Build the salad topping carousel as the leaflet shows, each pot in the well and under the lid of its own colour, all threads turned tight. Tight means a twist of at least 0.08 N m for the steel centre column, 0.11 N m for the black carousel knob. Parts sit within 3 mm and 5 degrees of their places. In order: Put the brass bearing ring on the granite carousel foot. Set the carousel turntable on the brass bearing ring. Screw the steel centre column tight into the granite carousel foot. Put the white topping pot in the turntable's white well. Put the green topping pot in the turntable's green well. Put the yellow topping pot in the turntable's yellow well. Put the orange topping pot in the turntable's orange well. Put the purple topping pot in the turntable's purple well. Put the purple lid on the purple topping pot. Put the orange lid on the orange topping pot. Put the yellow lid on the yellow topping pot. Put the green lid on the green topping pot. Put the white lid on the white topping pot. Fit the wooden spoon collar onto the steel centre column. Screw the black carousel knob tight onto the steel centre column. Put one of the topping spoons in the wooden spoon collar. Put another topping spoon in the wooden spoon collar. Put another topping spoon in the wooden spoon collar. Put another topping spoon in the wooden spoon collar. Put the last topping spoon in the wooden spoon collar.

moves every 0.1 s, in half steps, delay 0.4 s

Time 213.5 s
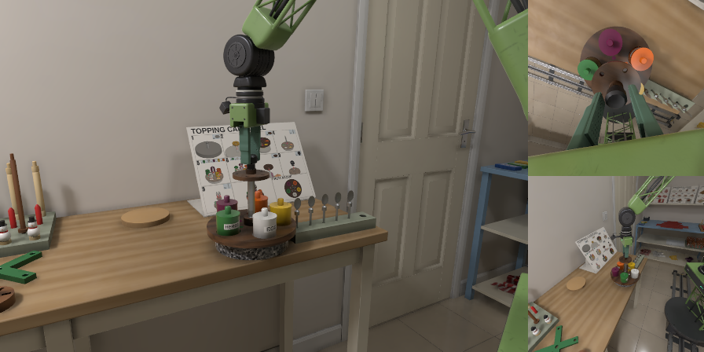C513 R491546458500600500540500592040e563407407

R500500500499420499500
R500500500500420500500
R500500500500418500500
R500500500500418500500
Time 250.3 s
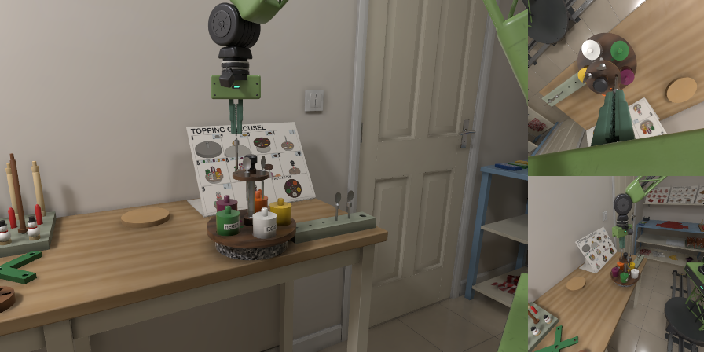C513 R483531457500600500401500489003e565405403

hold
hold
R500520500
R500542500
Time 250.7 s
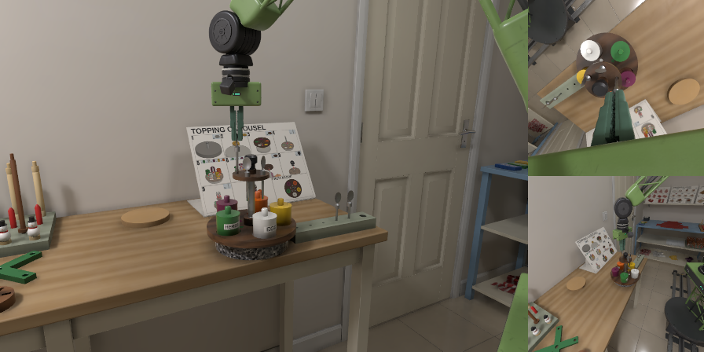C513 R484534457500600500401500489003e563406404

R500554500
R501550499
R500540500
R500528500501500499510
R501514499501500499507
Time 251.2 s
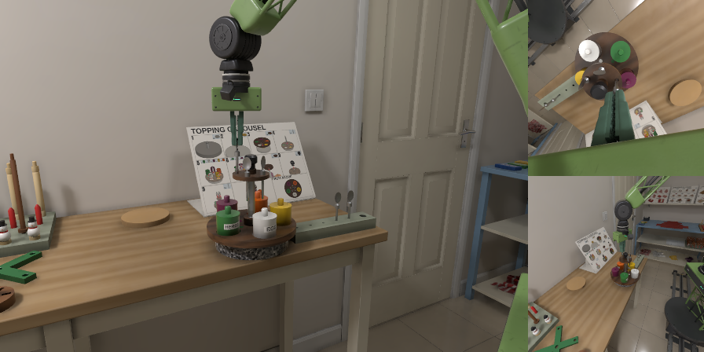C513 R483539457500600500401500489003e561407405

R501504499500500500500
hold
hold
hold
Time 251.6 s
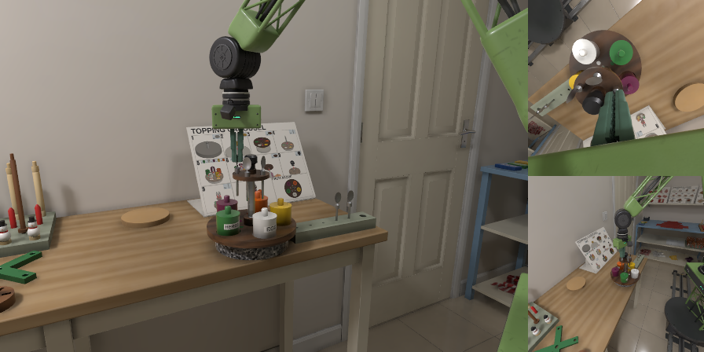C513 R483548457500600500401500489005e557410408

R497482500
R497468500
R499462499
R500468500500502500500
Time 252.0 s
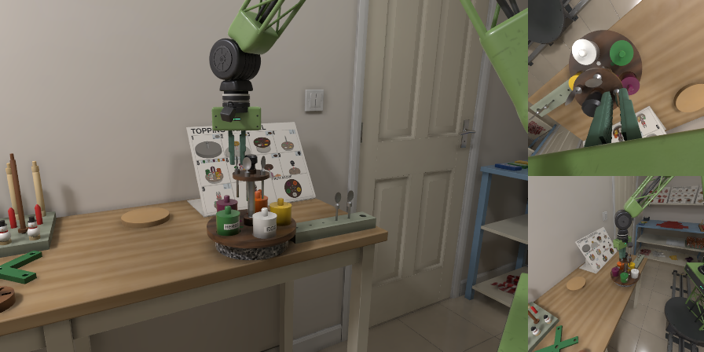C513 R483548456500600500401500489013e557410408

R511466505500508500500
R530464512500516500513
R560476521500530500500
R584492527500544500500
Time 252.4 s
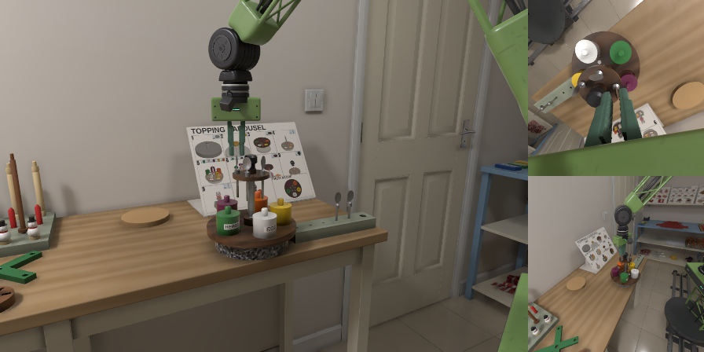C513 R483542456500600500401500489013e559409406

R597504534500552500500
R602508535500556500500
R602514535499556499500
R602512535499554499500
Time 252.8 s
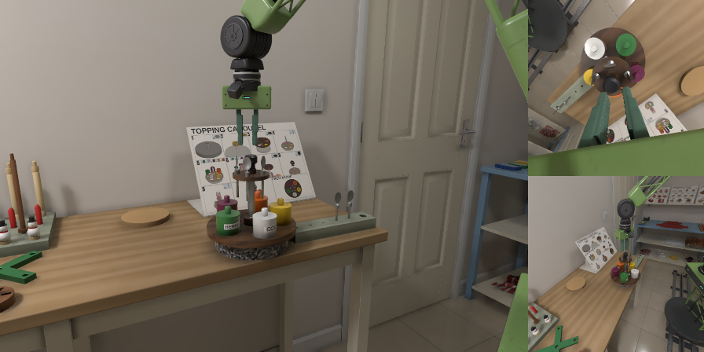C513 R492536460500600500400500506026e566405405

R602514535501554499500
R603516534501554499500
R599524532501554499500
R593538533500552500500
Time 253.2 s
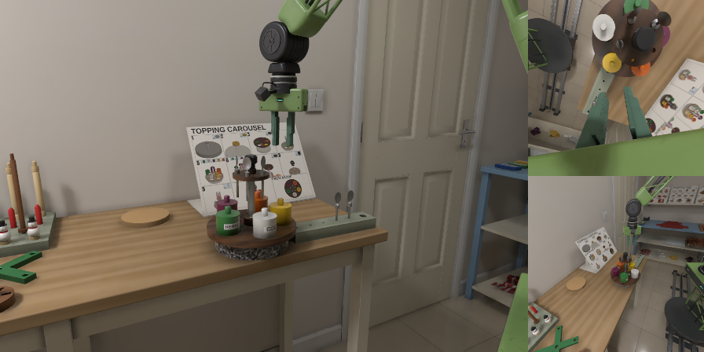C513 R514538467499600499411500546026e578402406

R583558529499544499500
R570574525500536497500
R547584517501526499500
R530584509501516499500
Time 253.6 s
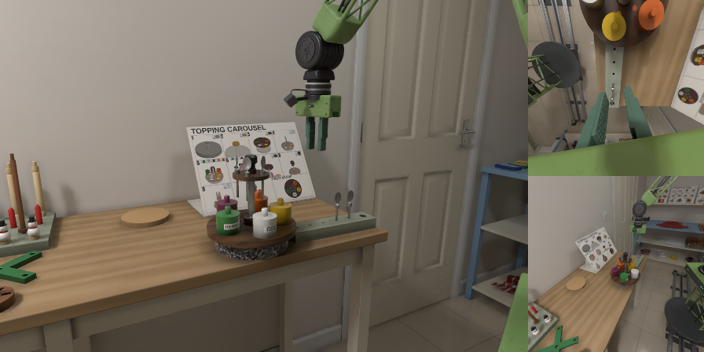C513 R535543474499600500436499577026e587400409

R514568505500508500500
R504548501
R501524499
R500510500
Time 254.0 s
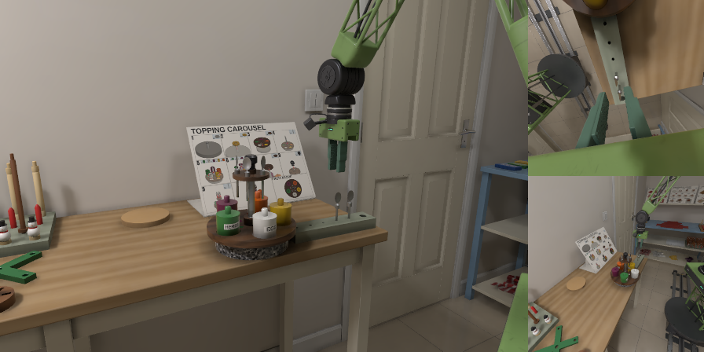C513 R548559479499600500457500590026e588403419

hold
hold
hold
R497514500
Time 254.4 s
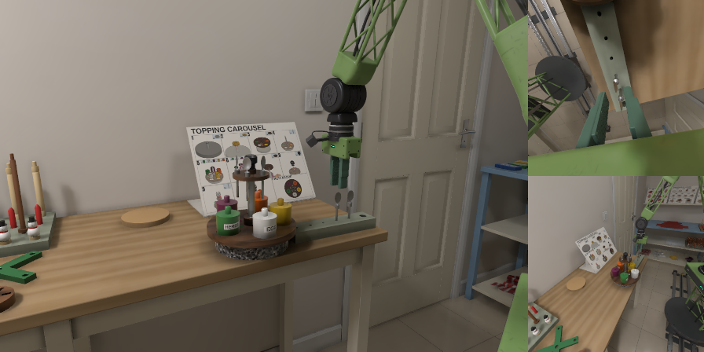C513 R549568479499600500459500591026e584407427

R497530500501500499500
R497538500
R499532499
R499526501
R499520501
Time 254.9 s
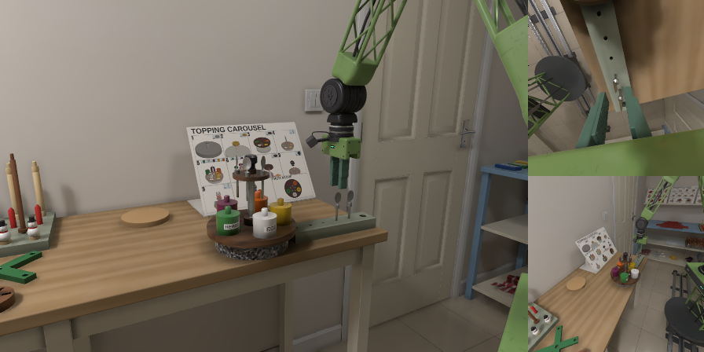C513 R549569479499600500458500591026e583408428

R500512500
hold
hold
R500500500500500500474
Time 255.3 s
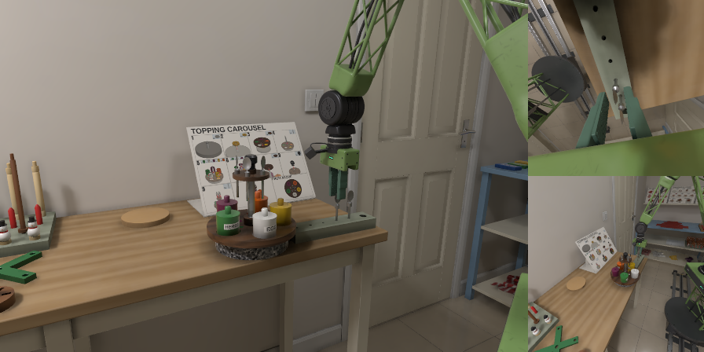C513 R549576479500600500458500591026e579411433

hold
hold
hold
hold
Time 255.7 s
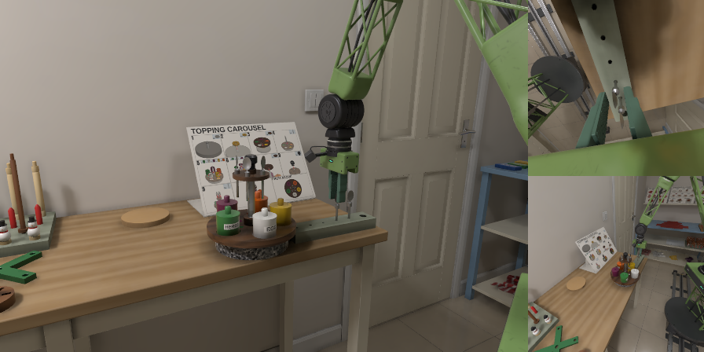C513 R549578479500600500458500591026e579412434

hold
hold
hold
R500480500
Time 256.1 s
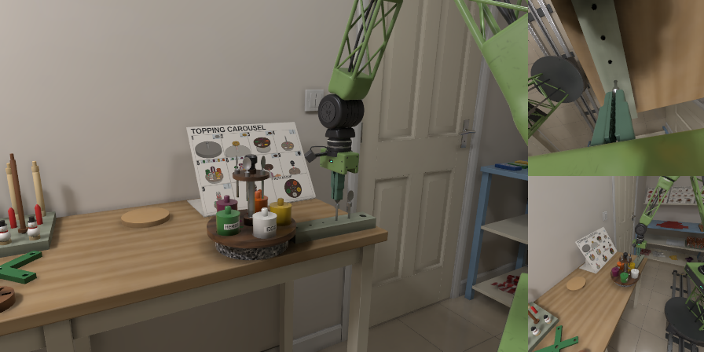C513 R549578479500600500458500591003e579412434

R500460500
R499448499500498500500
R493446499500492500500
R479436494500476500500
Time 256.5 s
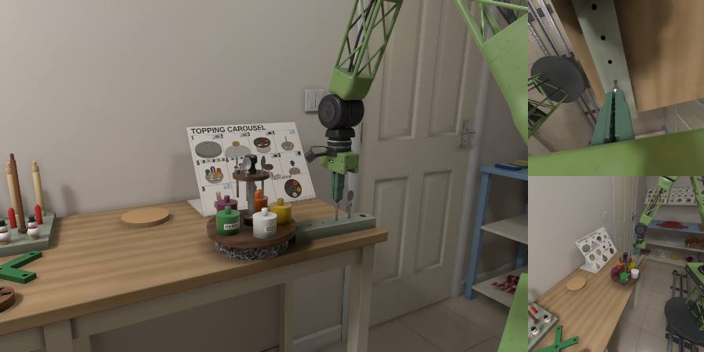C513 R549577479500600500458500591003e579412434

R461428488500460500500
R447430483499446499500
R441438481499438499500
R439444481499436501500
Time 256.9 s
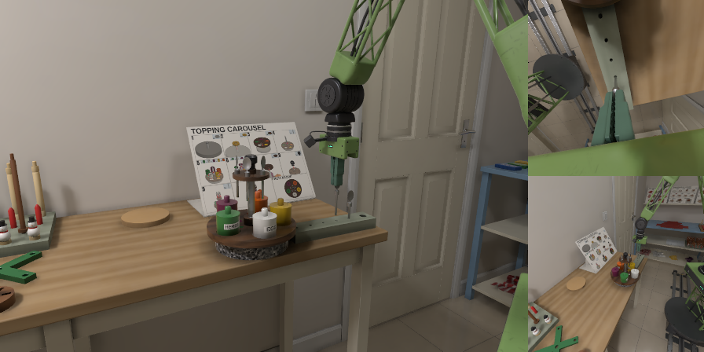C513 R548566479500600500454500589003e583407427

R439450483499438501500
R440454482500438500500
R439456481500436500500
R439458481500436500500
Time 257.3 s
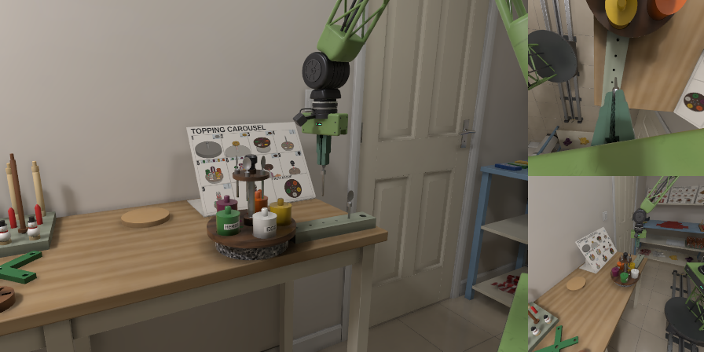C513 R536552475501600500422500563003e584403416

R440460482499436501500
R440460482499436501500
R440458482500438500500
R439460481500438500500
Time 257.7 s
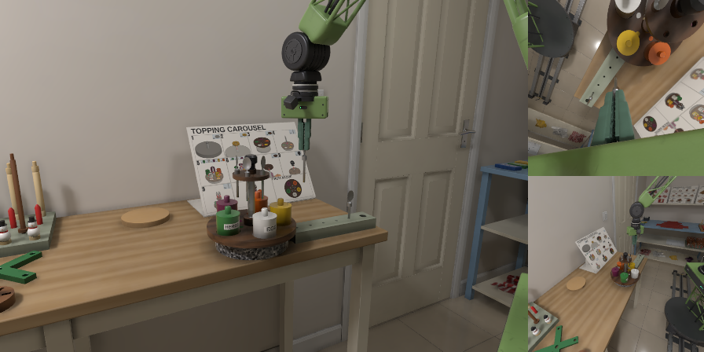C513 R523541471500600500402500521003e583401409

R440462482500438500500
R443468482500440500500
R450478483499446501500
R466502490499464501500
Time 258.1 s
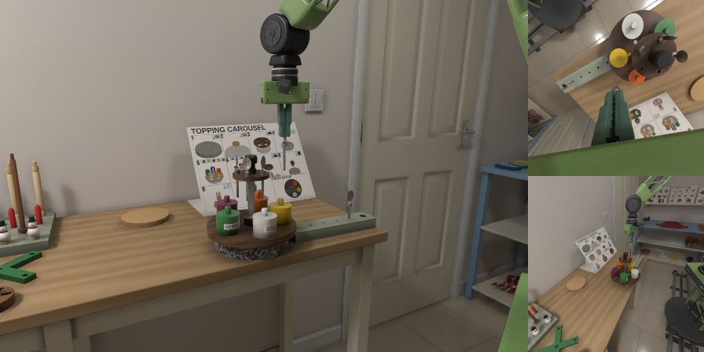C513 R510533467500600500403501474003e580401405

R483520495500480500500
R491520497
R496508499500498500500
R500502500
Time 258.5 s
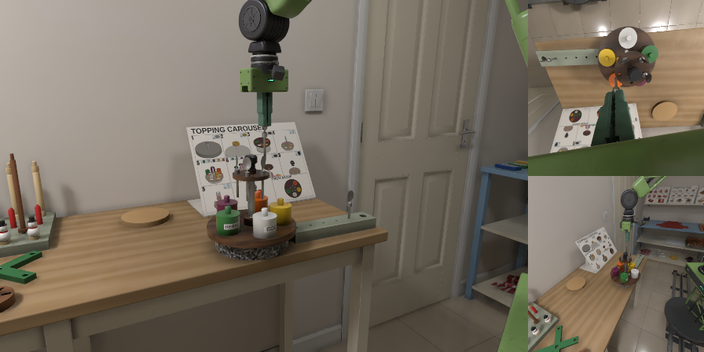C513 R499527464500600500422500437003e576401403

hold
hold
hold
R501508499
